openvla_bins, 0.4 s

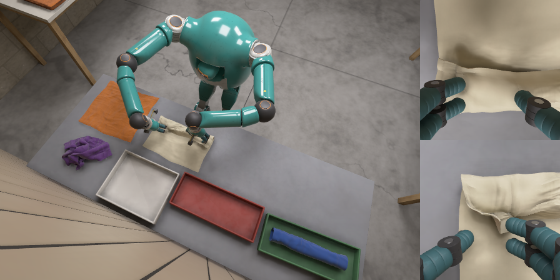R -278 -73 1181, 15 4 99, 92 37 -15, 31, tips 0 -25 146, 12 23 147, -12 23 146. L -62 -16 1155, 4 29 96, -91 -39 15, 49, tips 0 33 146, 12 -32 147, -12 -32 147. Base. Camera 1116, 2 -42 -91

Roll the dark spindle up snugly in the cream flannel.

129 125 112 104 118 133 63 128 128 128 128 128 128 128 128 128 128 128 128 128 128 128 99 128 128 128 128 128 128 128 128 128 128 128 128
